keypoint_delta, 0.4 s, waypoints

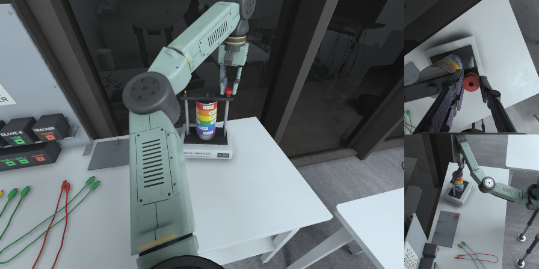R 98 298 583, 0 100 0, 95 0 -32, 27. Base. Head -12 42. Camera 1353, 0 67 74, 100 0 0

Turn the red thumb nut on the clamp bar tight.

R500500500506500502493500498 B500500500
